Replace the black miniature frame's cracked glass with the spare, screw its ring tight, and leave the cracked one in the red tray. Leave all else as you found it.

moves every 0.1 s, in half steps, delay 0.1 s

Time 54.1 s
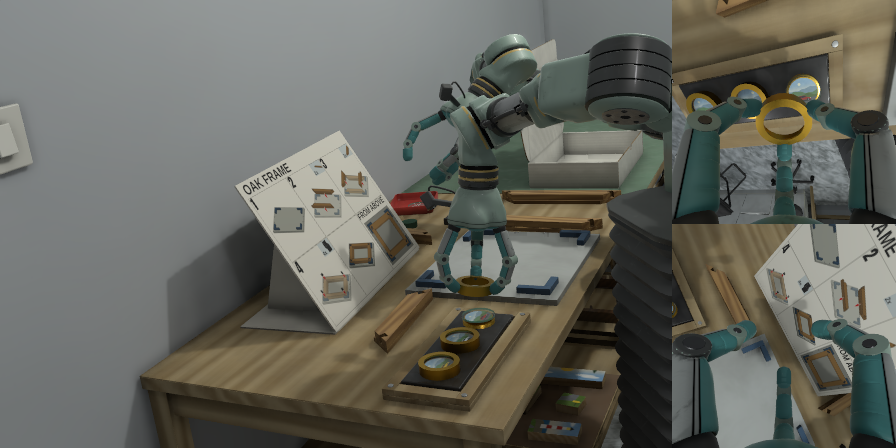C517 R531589619429569484478501598066t500459647i535520647m465520647e578566694 L539622556490599496517506598052t500534646i530484646m471484646e584543500

R502516524510512494500 L503528519507492483500
R502512506
hold
L502496499501500502500
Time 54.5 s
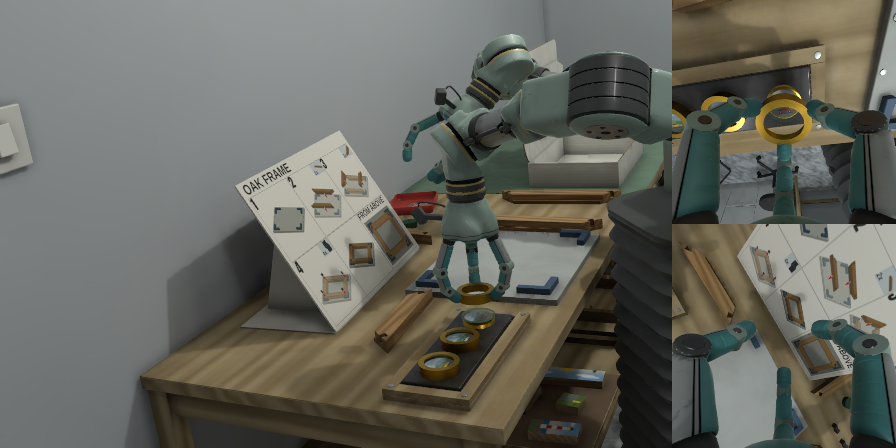C517 R531592624431572492485496599066t500459647i535520647m465520647e581564696 L540627561500600499513501599052t500534646i530484646m471484646e579548506

L503496500
hold
hold
hold
hold
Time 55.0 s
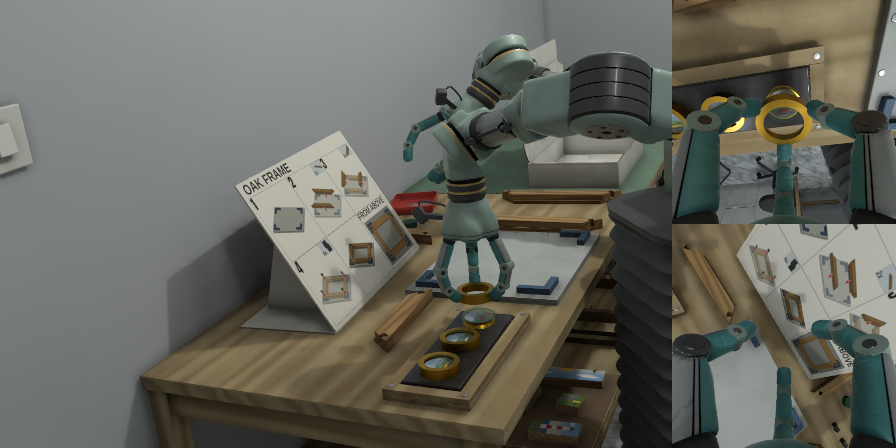C517 R531592625431572492485496599066t500459647i535520647m465520647e581564697 L540627561500600500513500599052t500534646i530484646m471484646e579548505

R503496495 L503498495
R502496493 L502498493
hold
R502498496
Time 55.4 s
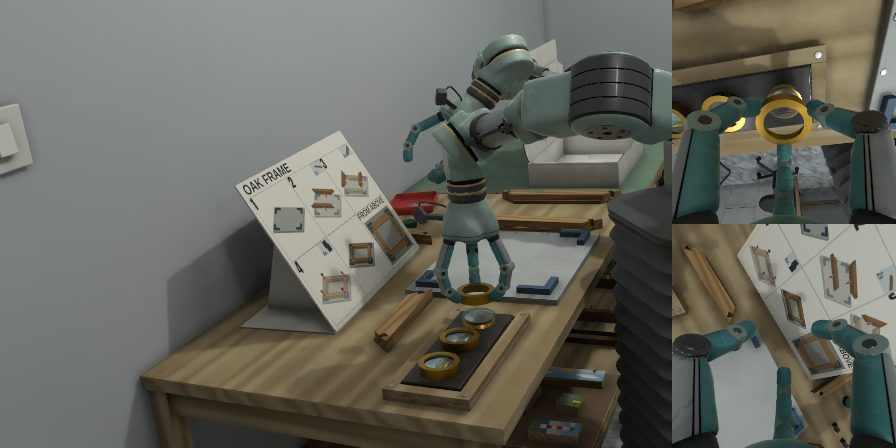C517 R531592624431572492485496599066t500459647i535520647m465520647e580564696 L540627560500600500513500599052t500534646i530484646m471484646e579548505

hold
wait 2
L506504500
L504512502
L504518502
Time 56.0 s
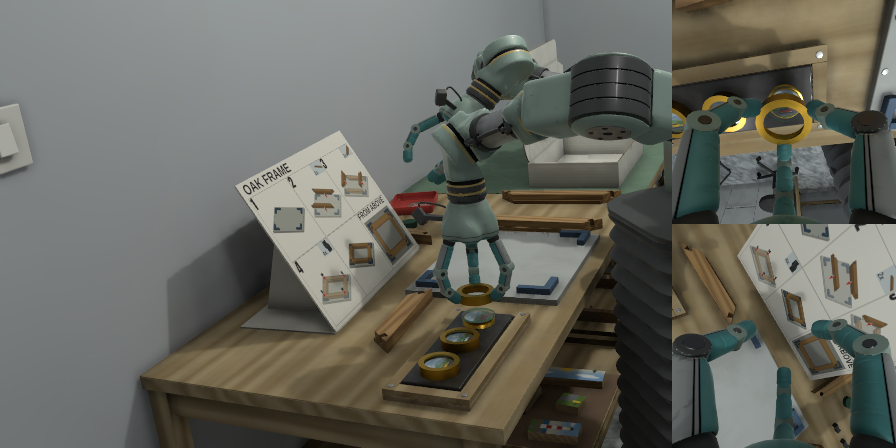C517 R531592624431572492485496599066t500459647i535520647m465520647e580564696 L540627560499600500513500599052t500534646i530484646m471484646e579548505

L503514500
L503508497
L503504497
hold
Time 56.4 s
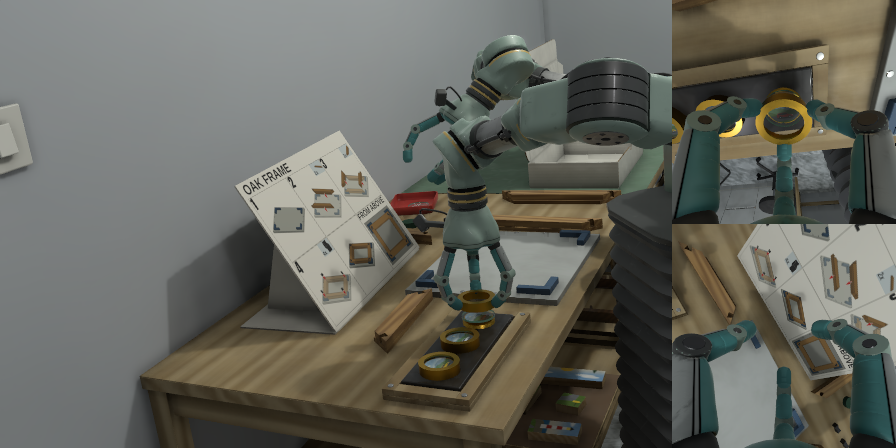C517 R531592624431572492485496599066t500459647i535520647m465520647e580564696 L540630561500600500513500599052t500534646i530484646m471484646e579550505

hold
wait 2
L503502500
L503506500
L503510500
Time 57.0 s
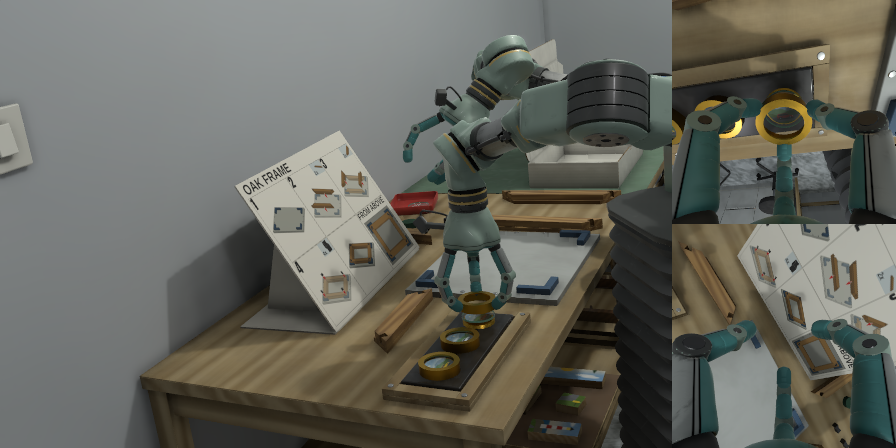C517 R531592624431572492485496599066t500459647i535520647m465520647e580564696 L540631560500600500513500599052t500534646i530484646m471484646e578550505

L502510499
L502512499
L503510497
L503510497
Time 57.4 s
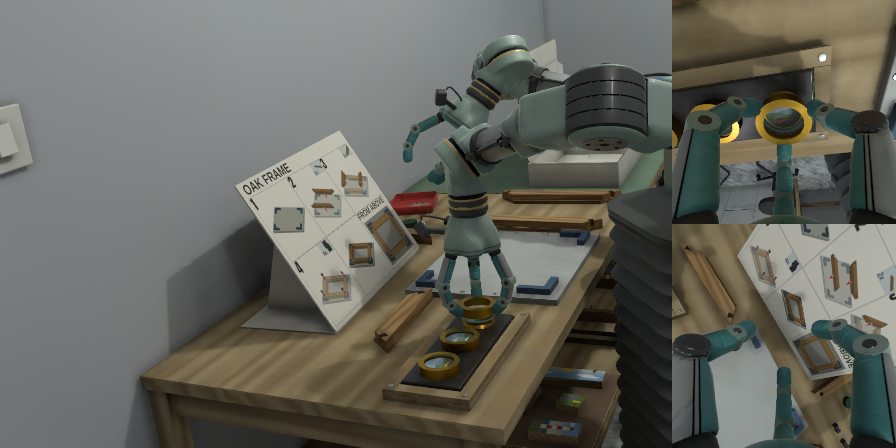C517 R531592624431572492485496599066t500459647i535520647m465520647e580564696 L540633561500600500513500599052t500534646i530484646m471484646e578551505

L503508497
L502510499
L502508499t501478492m523513490
hold
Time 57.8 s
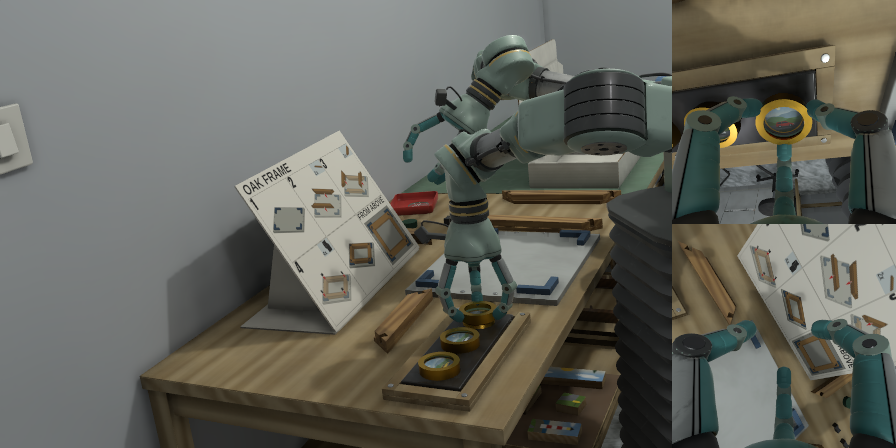C517 R531592624431572492485496599066t500459647i535520647m465520647e580564696 L540636561500600500513500599052t500534646i530484646m471484646e577553505

hold
hold
L502498499500522500500
L502498499500548500500
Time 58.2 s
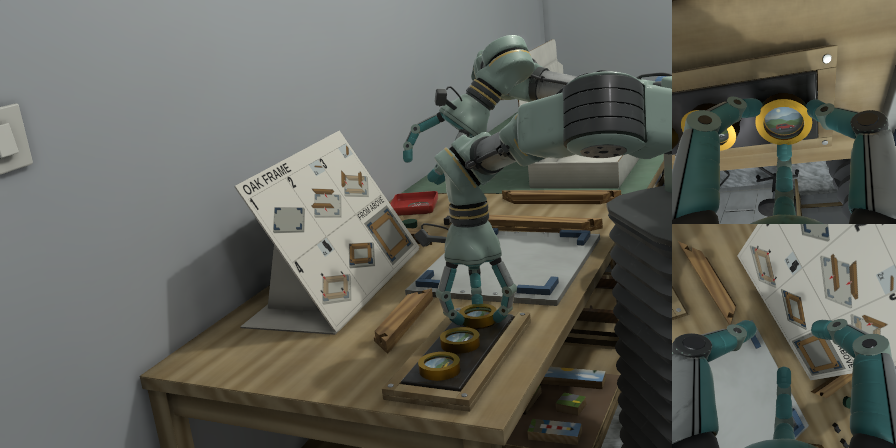C517 R531592624431572492485496599066t500459647i535520647m465520647e580564696 L540636561500600500513500599052t500534646i530484646m471484646e577553505

L502498499500582500500
L502498499500606500500
L502498499500622500500
L502498499500628500500
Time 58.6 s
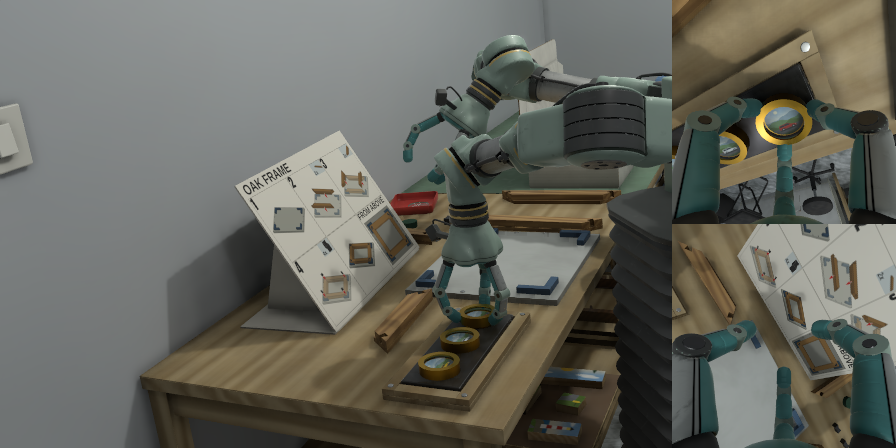C517 R531592624431572492485496599066t500459647i535520647m465520647e580564696 L540636560500600500552500585052t500534646i530483646m471484646e576558503

L502498499500628500500
L502498499500628500500
L502498499500630500500e492556491
L502500499500630500500
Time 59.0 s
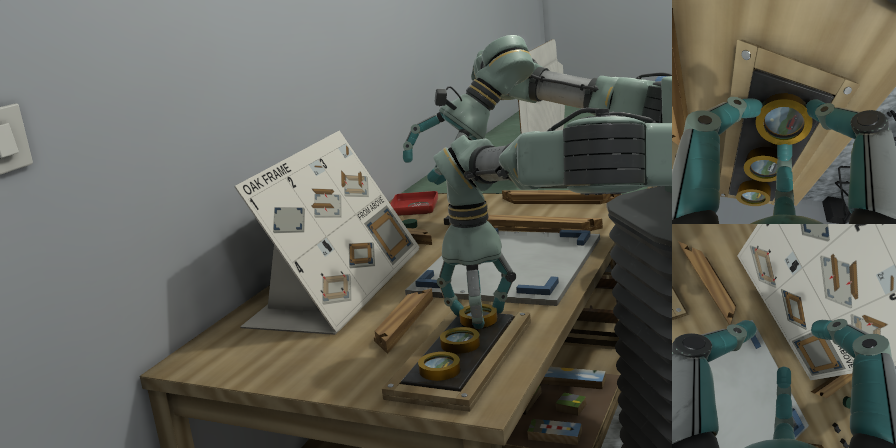C517 R531592624431572492485496599066t500459647i535520647m465520647e580564696 L540636560500600500597500524052t500534646i530484646m470484646e575566500

L502500499500630500500
L502500499500628500500
L502500499500628500500
L502500499500628500500e494554505
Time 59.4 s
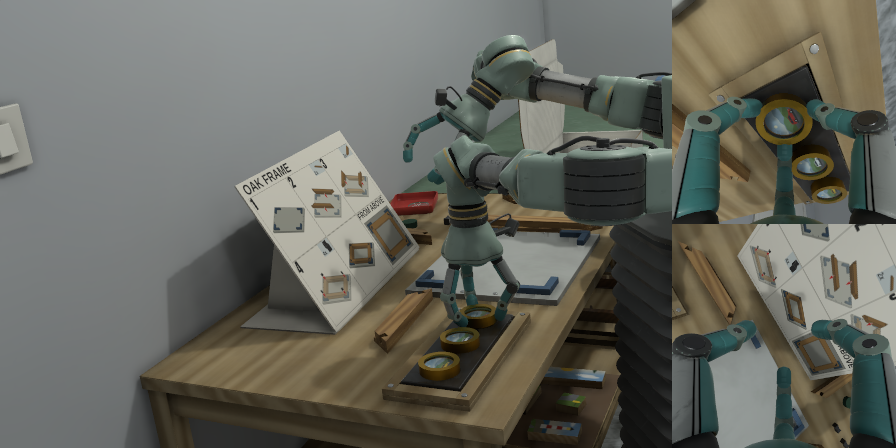C517 R531592624431572492485496599066t500459647i535520647m465520647e580564696 L540636561500600500586500448052t500534646i530484646m471484646e574574499

L503498500500630500500
L503500500500630500500
L503500500500630500500
L503500500499628498500e496548514
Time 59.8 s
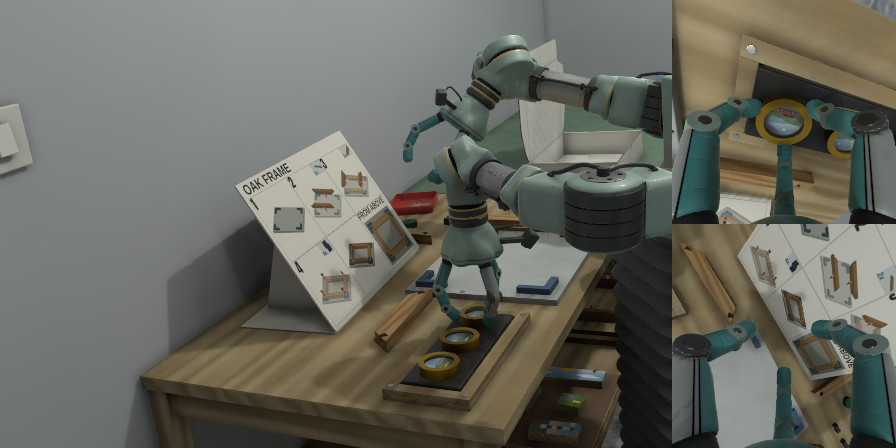C517 R531592624431572492485496599066t500459647i535520647m465520647e580564696 L539636561500600500524500403052t500534646i530484646m471484646e574582499

L503500500499628498500
L503500500499628498500
L503500500500630500500e500550513
L503500500500630500500
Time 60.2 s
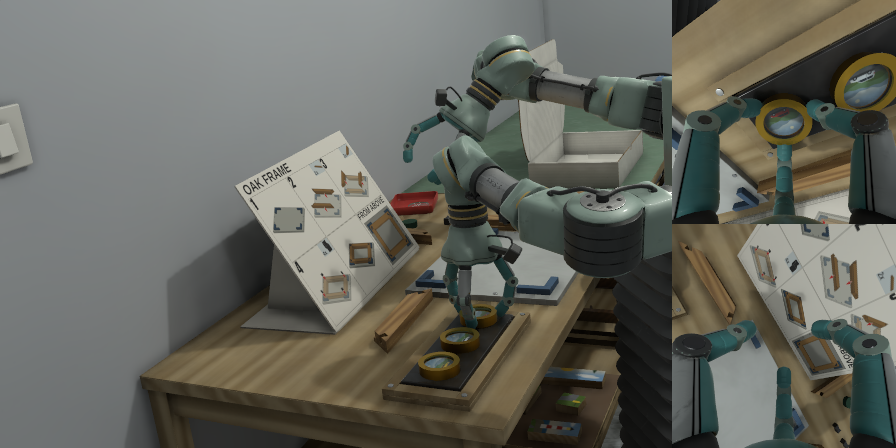C517 R531592624431572492485496599066t500459647i535520647m465520647e580564696 L539637561500600499449499414052t500534646i530484646m471484646e574590500

L504500502500630500500
L503500500499628498500e500530513
L504500499499628498500e501518507
L504500499499628498500e500508506
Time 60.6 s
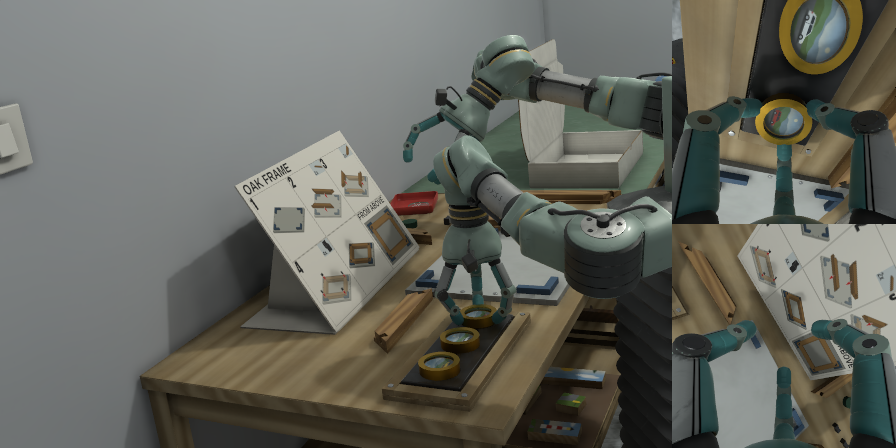C517 R531592624431572492485496599066t500459647i535520647m465520647e580564696 L540637561499600500403499476052t500534646i530484646m471484646e574597502

L504500499500630500500e500506503
L504500499500630500500e500504503
L504500499500630500500e500506503
L504500499499628498500e500502503
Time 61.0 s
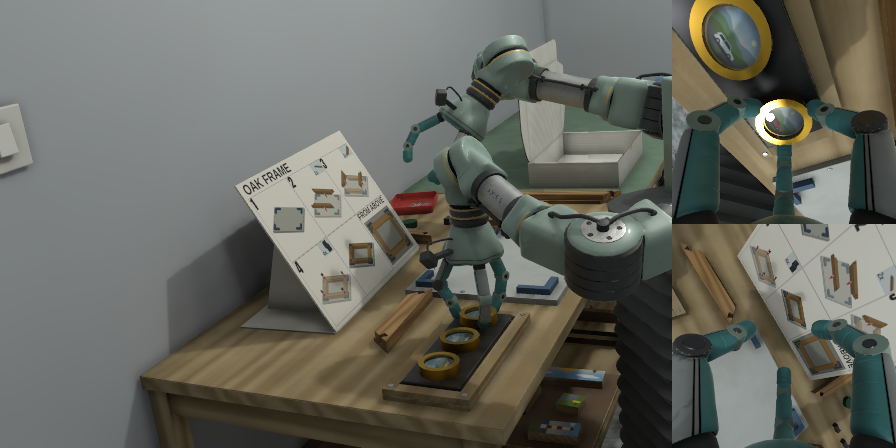C517 R531592624431572492485496599066t500459647i535520647m465520647e580564696 L540637561499600500414499552052t500534646i530484646m471484646e574598502

L504500499499628498500e500504503
L504500499499630498500
L504500499499630498500
L504500499499628498500
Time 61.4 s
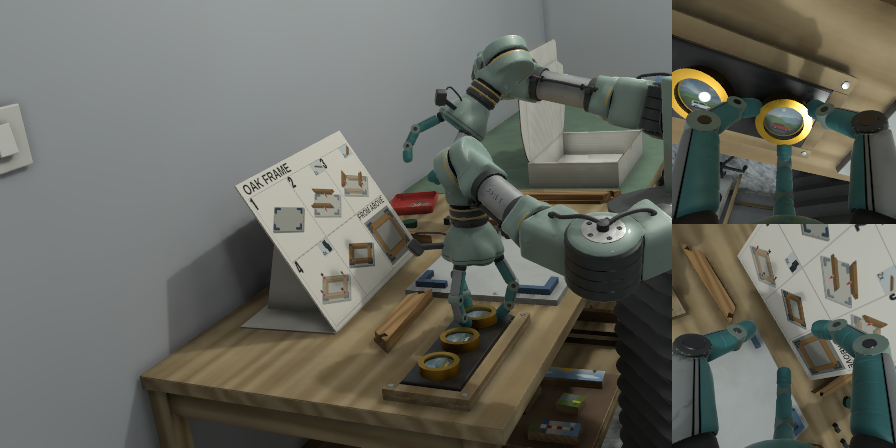C517 R531592624431572492485496599066t500459647i535520647m465520647e580564696 L540637561499600499476500597052t500534646i530484646m471484646e574598503

L504500499499612498500
L504500499500590500500
L504500499500556500500
hold
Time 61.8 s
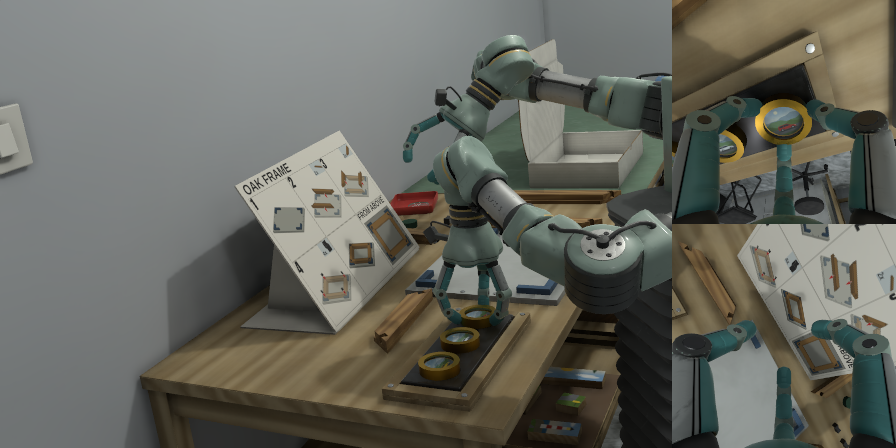C517 R531592624431572492485496599066t500459647i535520647m465520647e580564696 L540637560499600499544501590052t500534646i531484646m471484646e574603505

hold
hold
L503496497500500500500
hold
